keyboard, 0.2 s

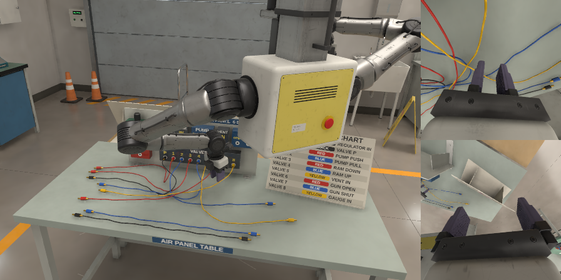R 500 302 1432, 0 100 0, 91 0 42, 94. L 49 719 1169, 11 99 10, 66 1 -75, 26. Base. Camera 828, 1 43 90, 100 -3 0

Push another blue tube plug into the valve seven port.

L> d18 f6 s33 k1 e8 j1
